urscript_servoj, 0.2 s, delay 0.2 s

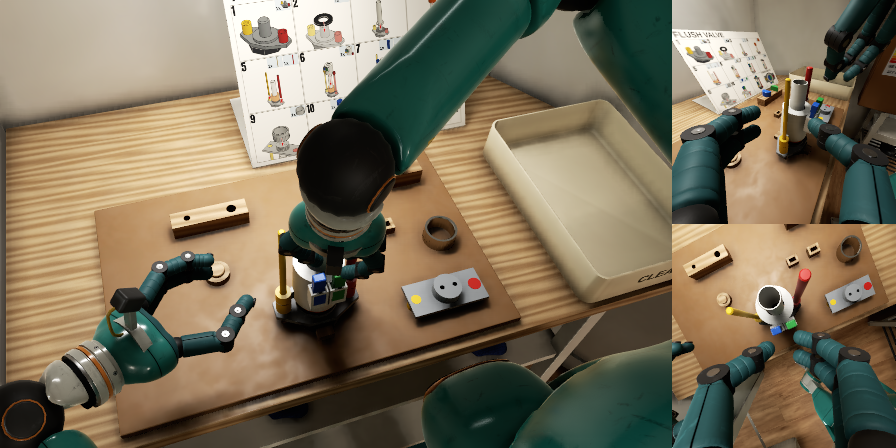R joints 112 44 -86 118 -86 90 56, 380 -74 232, 21 -22 -95, -76 -65 -1, 19, tips 0 -19 145, 12 18 147, -12 17 147. L joints 34 5 10 97 -99 94 -149, 458 24 194, 5 -98 -20, -100 -5 -1, 51, tips 0 35 146, 12 -33 147, -12 -33 147. Torso joints 479. Base. Camera 145 207 770, 39 -47 -79, -72 -69 6
servoj([1.9634, 0.7732, -1.4975, 2.0658, -1.5091, 1.5766, 0.9752]) # right
rq_move(216) # right
set_thumb([0.000, -0.019, 0.145]) # right
set_index([0.012, 0.018, 0.147]) # right
set_middle([-0.012, 0.017, 0.147]) # right
servoj([0.5897, 0.0788, 0.1702, 1.7014, -1.7362, 1.6340, -2.6054]) # left
rq_move(153) # left
set_thumb([0.000, 0.035, 0.146]) # left
set_index([0.012, -0.033, 0.147]) # left
set_middle([-0.012, -0.033, 0.147]) # left
set_torso([0.479])
set_base([0.000, 0.000, 0.0000])

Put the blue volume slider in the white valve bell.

servoj([1.9126, 0.8883, -1.4716, 1.9817, -1.4404, 1.5035, 1.0745]) # right
rq_move(169) # right
set_thumb([0.000, -0.031, 0.145]) # right
set_index([0.012, 0.029, 0.147]) # right
set_middle([-0.012, 0.029, 0.147]) # right
